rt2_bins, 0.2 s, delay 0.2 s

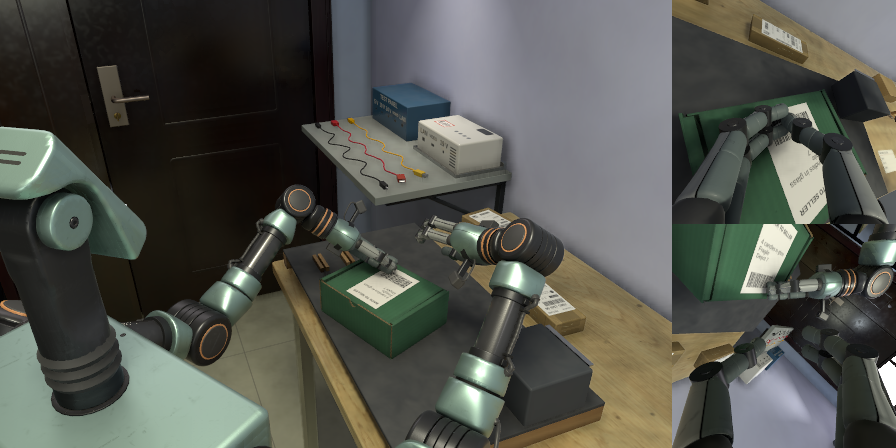R 698 -41 256, 40 82 -41, -46 57 68, 40, tips 0 -29 146, 12 28 147, -12 28 146. L 733 83 147, 40 -72 -57, -58 -68 44, 0, tips 0 6 145, 12 -3 146, -12 -1 145. Base. Camera -116 -427 772, 70 53 -47, 59 -80 -3

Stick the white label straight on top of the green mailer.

0 128 128 128 128 128 128 174 128 128 128 128 128 128 128 128 128 127 130 138 128 128 128 255 128 128 128 128 128 128 128 128 128 128 128 128
